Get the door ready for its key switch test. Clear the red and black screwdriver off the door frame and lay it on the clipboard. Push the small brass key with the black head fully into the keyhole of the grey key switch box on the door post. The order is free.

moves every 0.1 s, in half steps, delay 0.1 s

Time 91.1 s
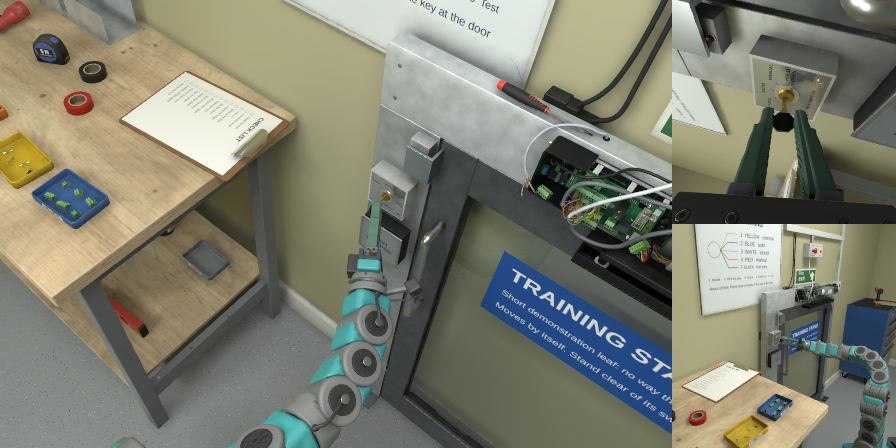C551 R524716435513484598515598514021e479721318

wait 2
R497500506
hold
R499502504
R501502504
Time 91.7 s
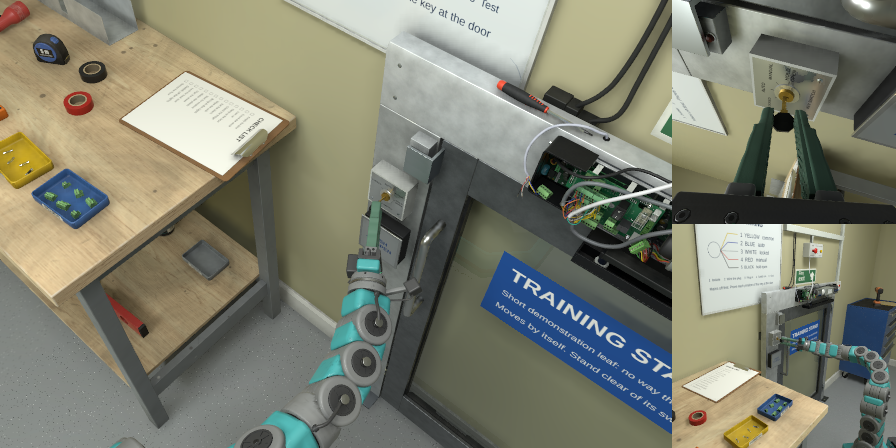C551 R524716435513483598515598515021e479721318

R503500505493496505500
R504496503488492512500
R504494501486490514500
R504494501484492514500
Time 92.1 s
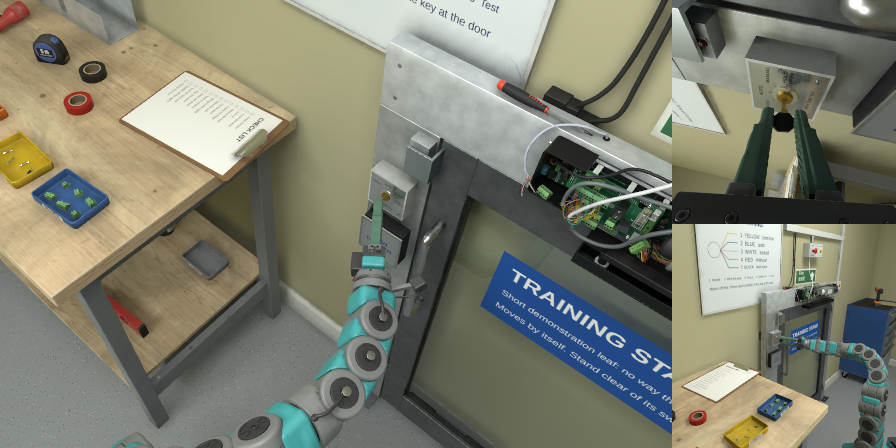C551 R524715436509490599509599510021e479717320

R502494502486492512500
R501496504491494509500
R501496504495496505500
R503498507
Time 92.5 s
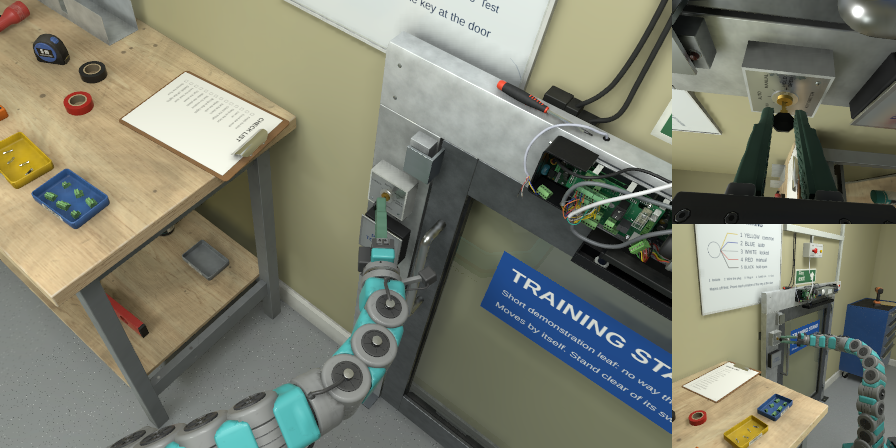C551 R525715436504500600501600500021e477709325

R503500509
R503500509
R503498509
R505498509
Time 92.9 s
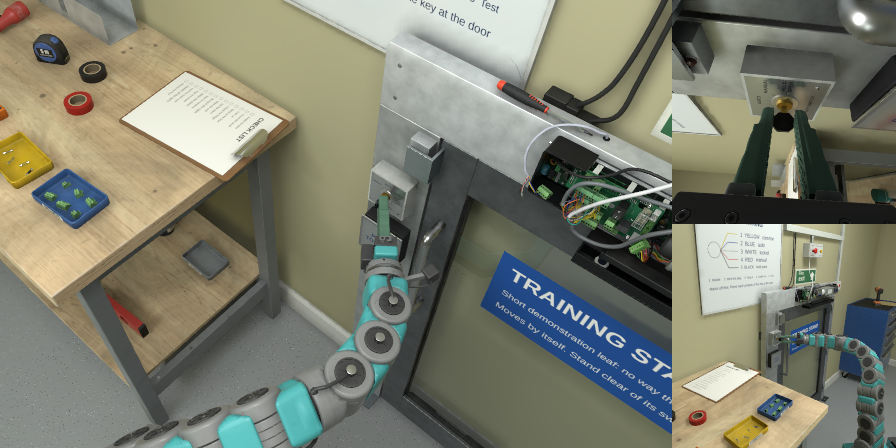C551 R526715437503500600500600500021e478709327

R505500509
R503500509
R505498509
R504498511
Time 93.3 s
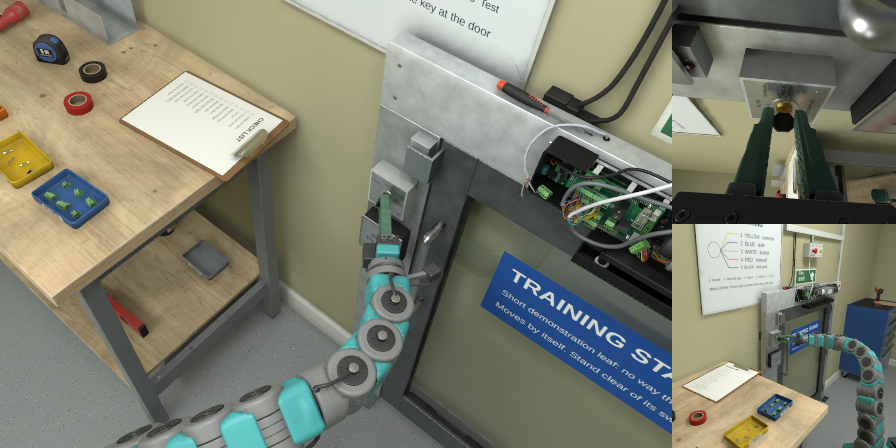C551 R527715438502500600500600500021e479709328

R500500502
hold
R499500504
hold
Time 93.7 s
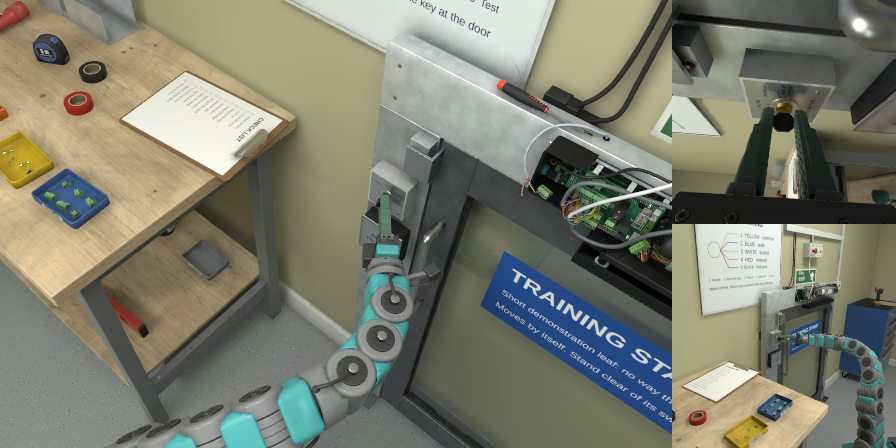C551 R527715438503499600500600501021e479709328

hold
hold
hold
R498498502500502500517
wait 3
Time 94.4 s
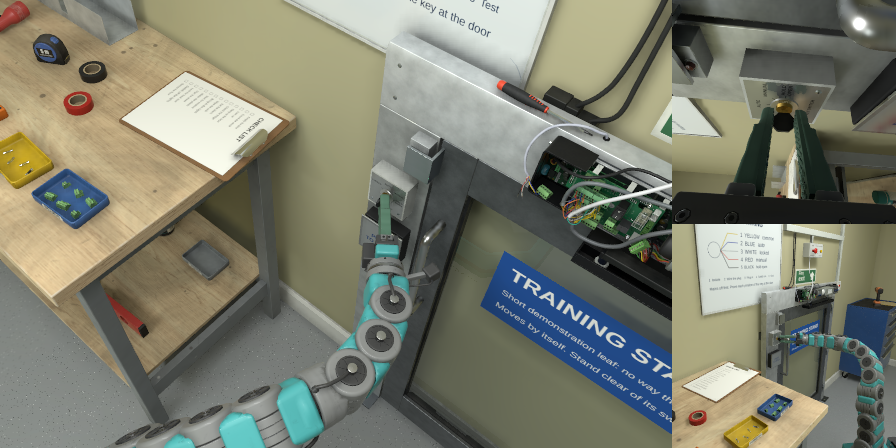C551 R527715438504499600500600501022e479709328

hold
hold
R494498497
R486498486
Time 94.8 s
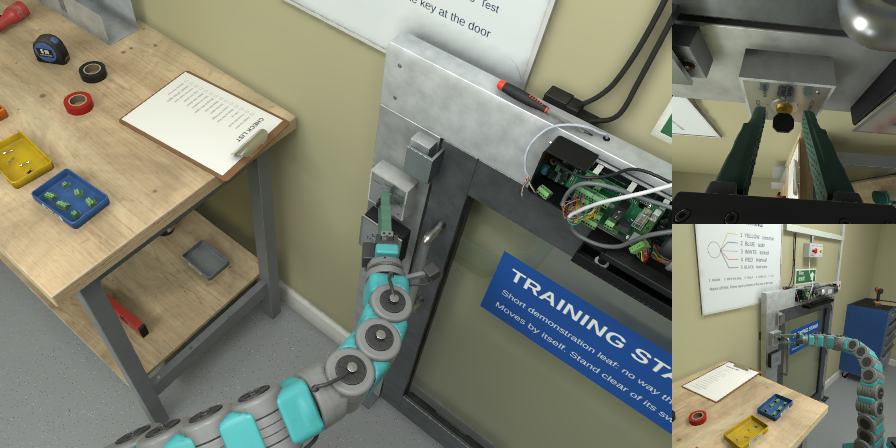C551 R527715438504500600500600500038e479709328

R480496469498500498528
R495486451497504491500
R517474438496508487500
R534462424494512483500
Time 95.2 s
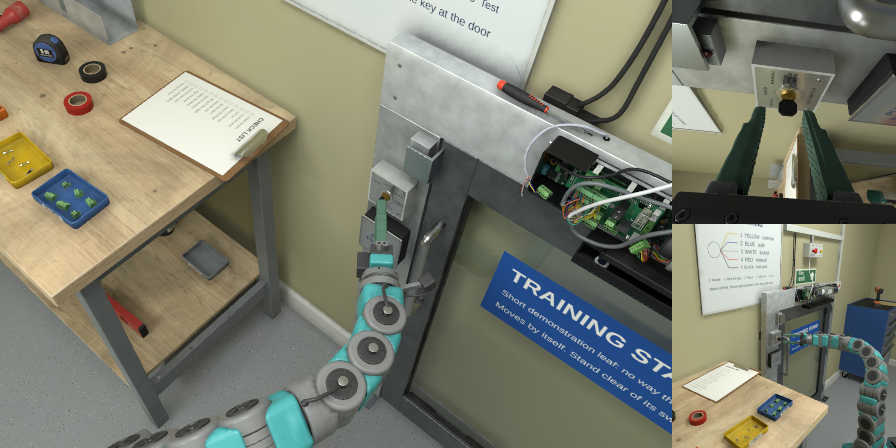C551 R526713430506500600504600500038e475707322

R541456417493514479500
R541452413493514477500
R541452415496514475500
R540448423498516471500
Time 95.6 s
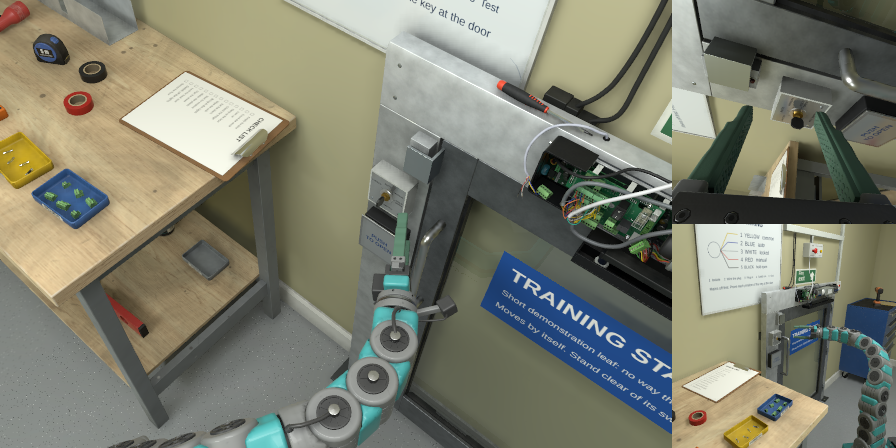C551 R535703412517503599519598494066e471702313

R538446435499516469500
R527446458501516468500
R518450476503514466500
R508452499505512466500e496510489
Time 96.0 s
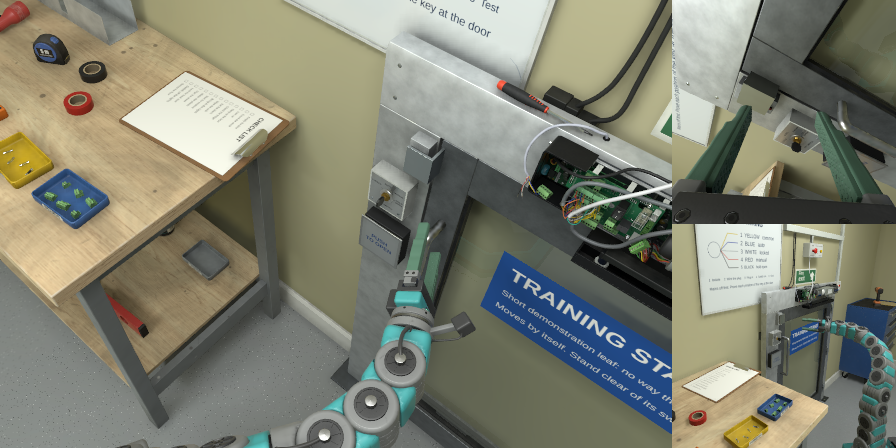C551 R542692399528498596541591490066e468700307

R502454514507510467500
R496456526509510465500
R491456533511510465500
R488456537511508465500
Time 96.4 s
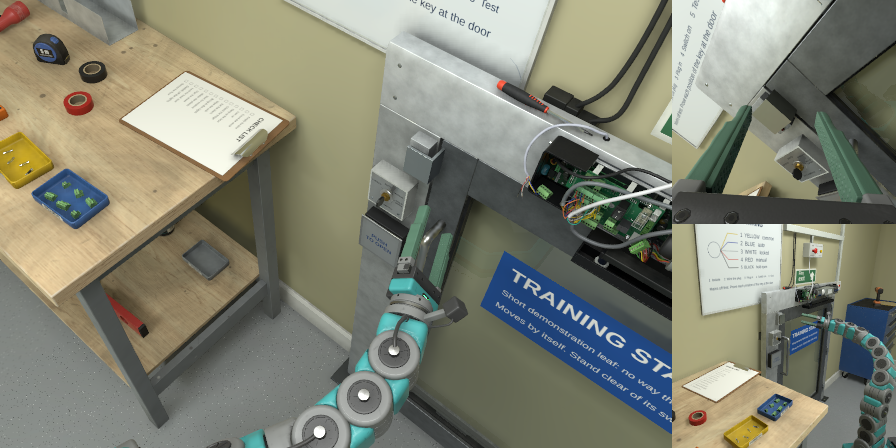C551 R543682402533485593562578491066e468702306

R486456536511508465500
R489456535509510467500
R491456535509512467500
R495454534507516467500
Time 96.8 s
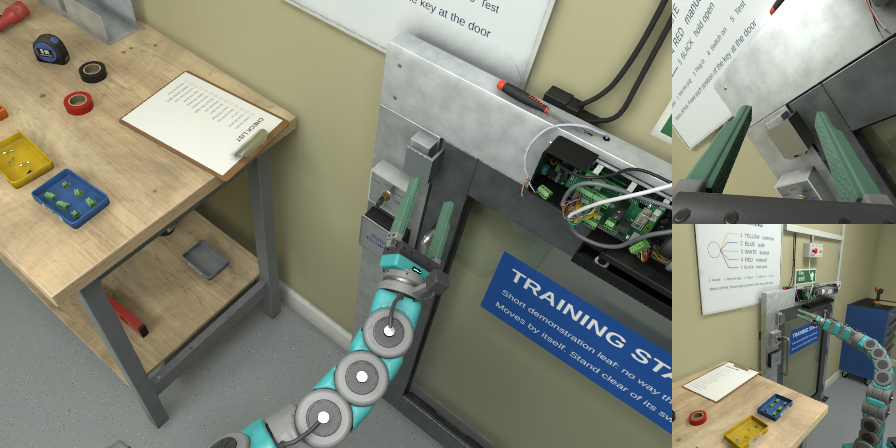C551 R541672410533470590579560491066e471706309

R497452534505520468500
R499450530504522472500
R502450527502524474500
R507450521497530477500
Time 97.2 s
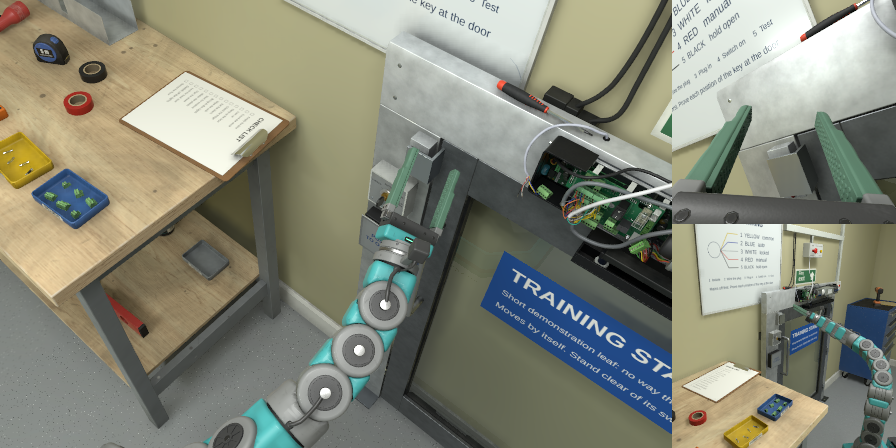C551 R541662417537460584589541481066e473708316

R509450518495532481500
R514452512494534487500
R519456509493536491500
R517456505493536493500
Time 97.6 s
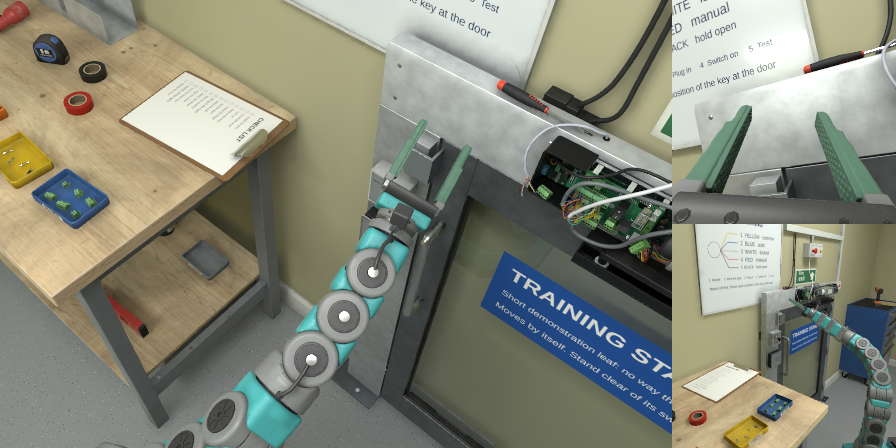C551 R544653420550458576586528458066e471705324

R518456501492536497500
R521456495492538499500
R519454493492538499500
R519458497492538499500e450454573
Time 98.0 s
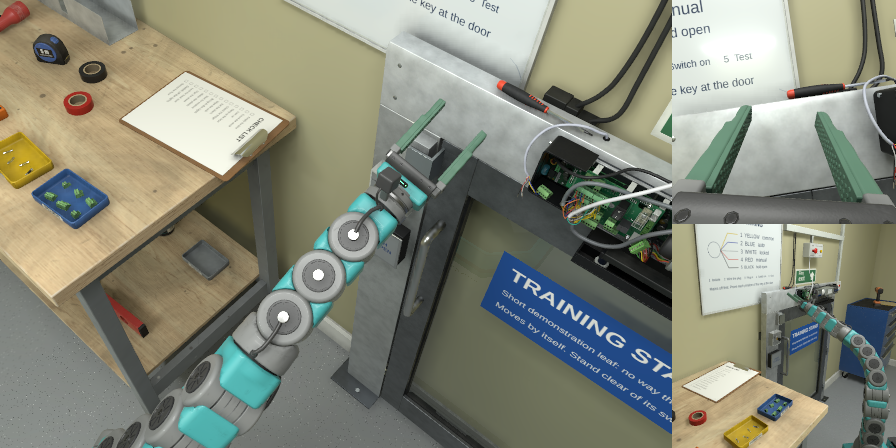C551 R549644420567461563573522435066e465697334

R522462499492538501500e461468581
R520466503492534501500e478484582
R516468502494530501500e489496575
R512474502496524499500
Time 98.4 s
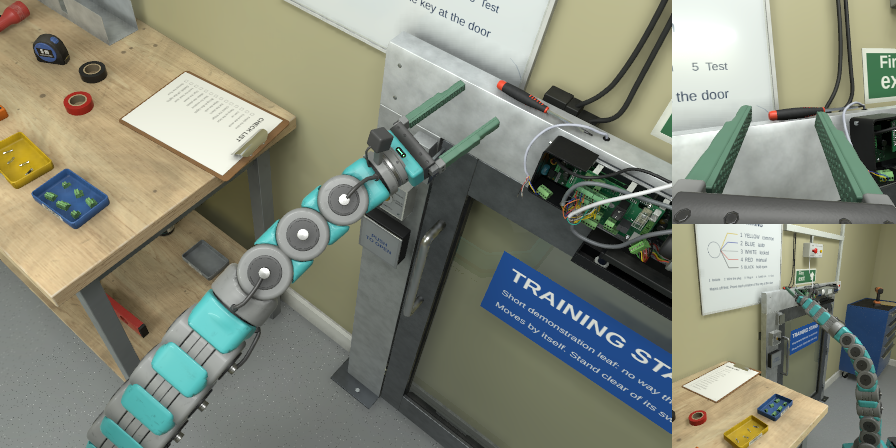C551 R553637420581465546554517418066e456690350

R508478499498518498500
hold
R500494500500504500500
hold
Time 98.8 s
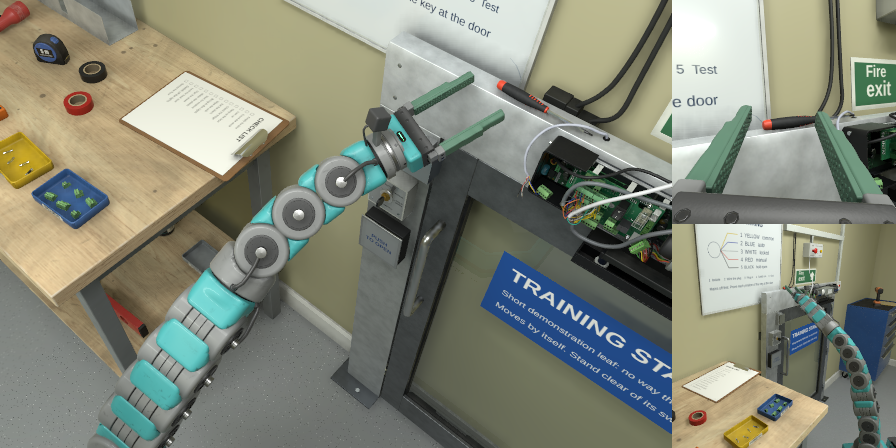C551 R555635421586466539546515412066e456690359

hold
R517496496
R537496495
R549500497
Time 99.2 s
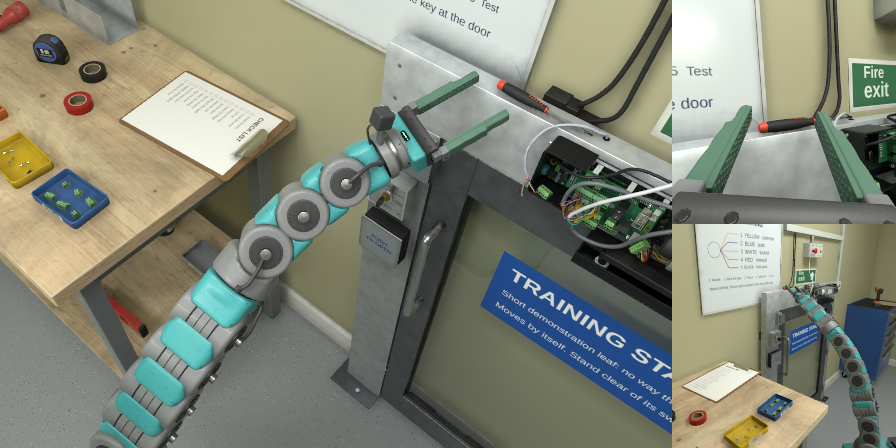C551 R558634420586467538545515412066e457691360

R553498498
R549498499
R538500500
R522504499503500496500
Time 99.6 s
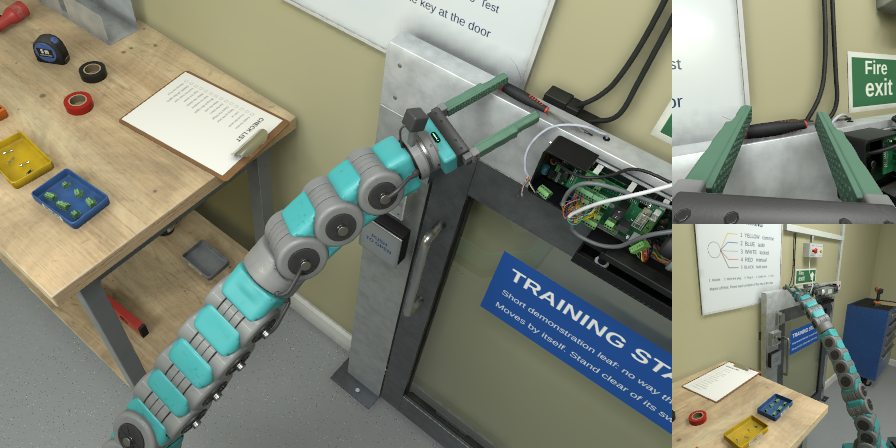C551 R568634420586467539545515412066e467697368

R510510503e505502497
R493504507e493494493
R487502508e488492496
R484502510
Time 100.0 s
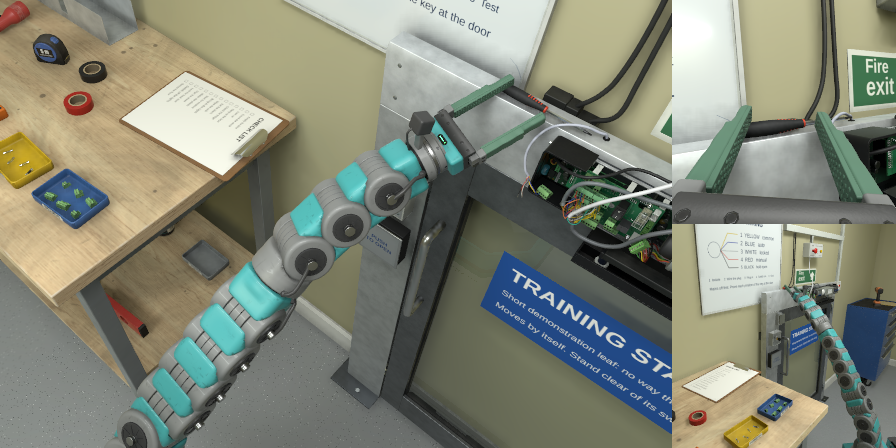C551 R570636421586465538545516412066e470698368

R482500513
R482500509
R483498508
R488492500
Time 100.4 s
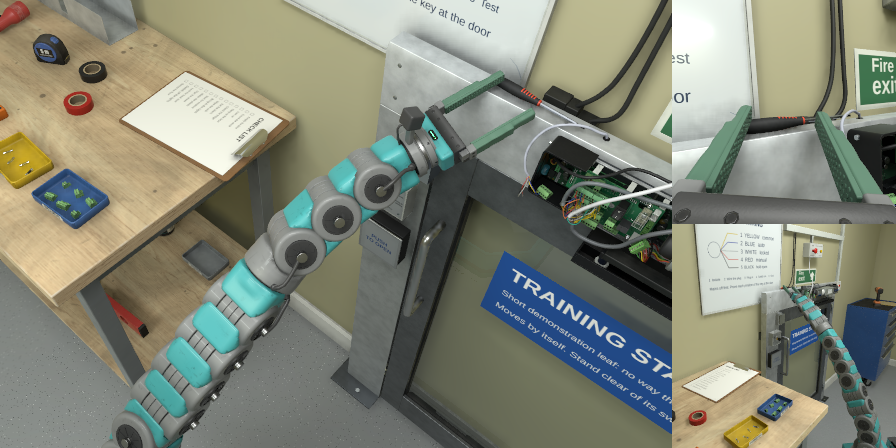C551 R566636424586465538545515412066e467697369

R491488495
R490486499
R487486508
R485490518
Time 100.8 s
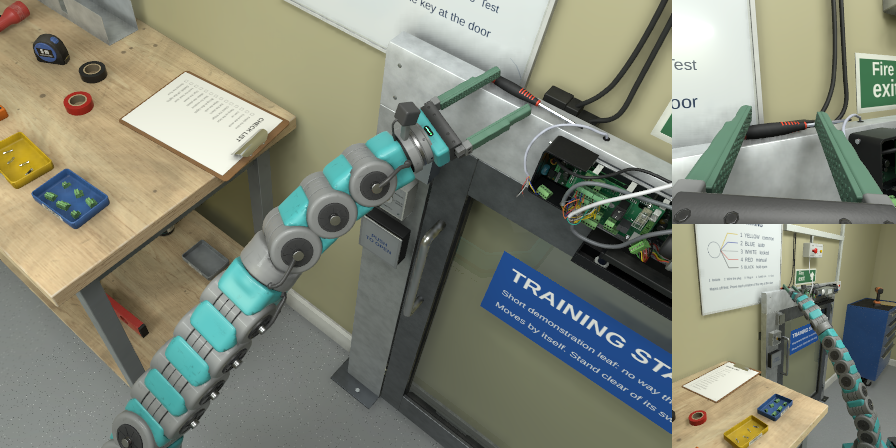C551 R565634424586465538546515412066e466696369

R482494524
R485496522
R485496520
R490498513
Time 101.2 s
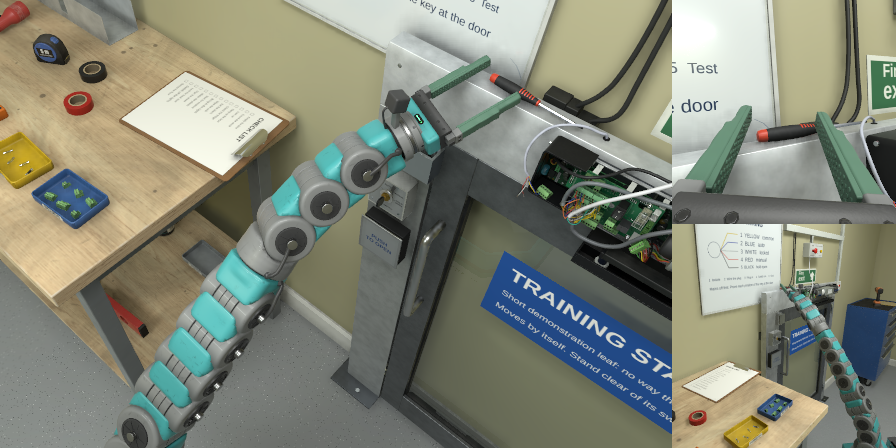C551 R562633429586465538545515412066e465697374

hold
hold
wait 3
R497494493
R497492493
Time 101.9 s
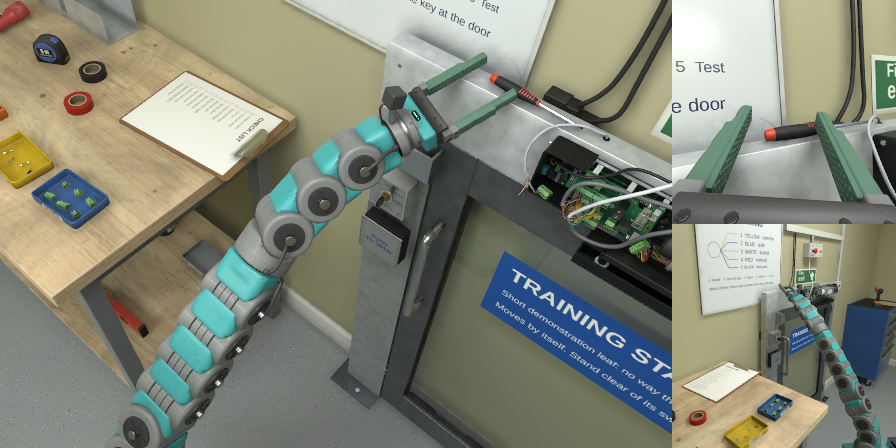C551 R561633430586465538545515412066e465698375

hold
hold
hold
R507502495502502500500
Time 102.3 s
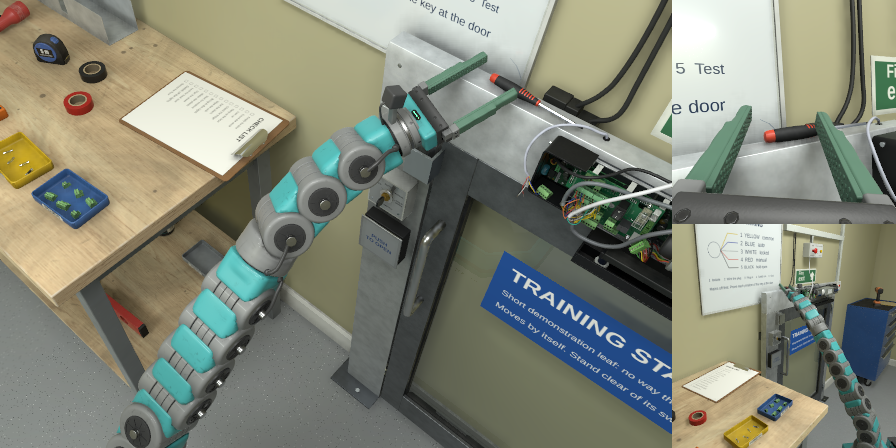C551 R561633430586465538546515412066e465698376

R516508498502504500500
R518510501502504500500
R516508498
R511508494502504500500
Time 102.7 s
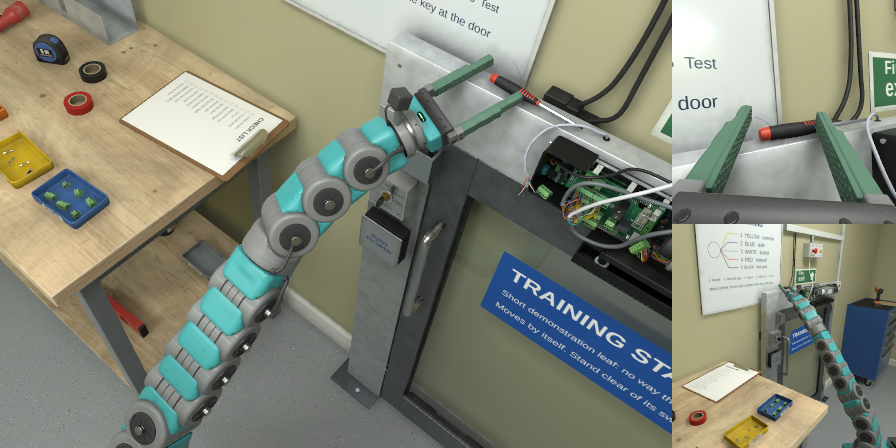C551 R564634430586465536544516412066e468700378

R506506489
R496502487502506502500
R494504483502510502500
R492504487504510503500
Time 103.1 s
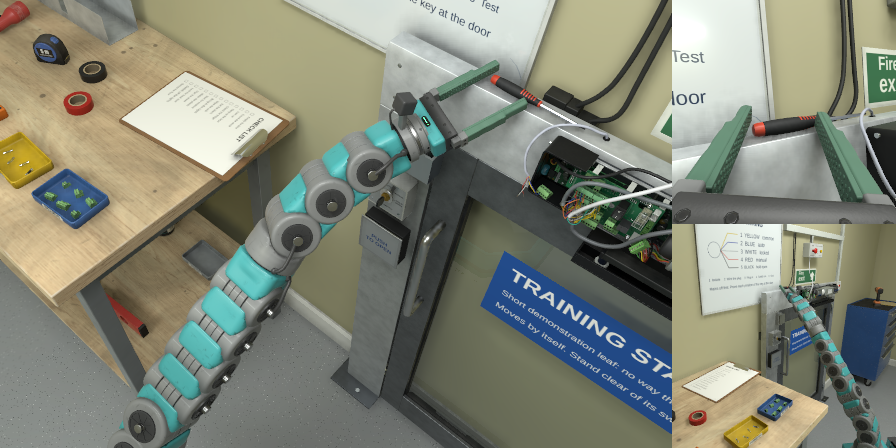C551 R565636428588466533541517410066e467701379

R492504489503508505500
R496502489502506502500
hold
hold
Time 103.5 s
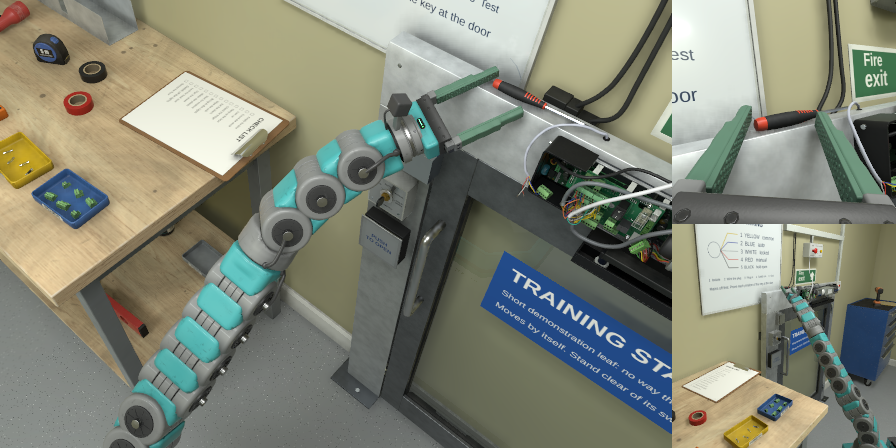C551 R565637426590467528536519409066e465703382

hold
R495498491502502500500
R494502485502504500500
R493502481
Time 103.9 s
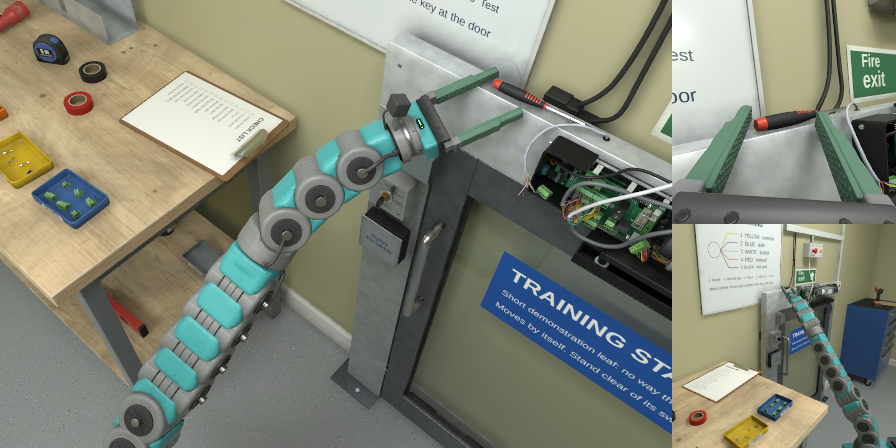C551 R564637426590467527535520408066e464703383

R492504483500502500500
R494502483500500500500
R498502486498496500500
R503500482498492498500
